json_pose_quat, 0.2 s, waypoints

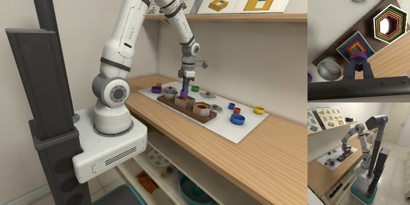R 488 -10 115, 0 0 -100, -54 -84 0, 16. Base. Camera -187 -531 433, 59 68 -43, 77 -64 4
{"arm": {"position": [0.488, -0.010, 0.115], "rotation": [0.001, -0.960, 0.280, 0.002], "gripper": 0.016}, "base": [0.000, 0.000, 0.000]}

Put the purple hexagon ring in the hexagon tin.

{"arm": {"position": [0.496, -0.064, 0.113], "rotation": [0.001, -0.964, 0.268, 0.002], "gripper": 0.019}}
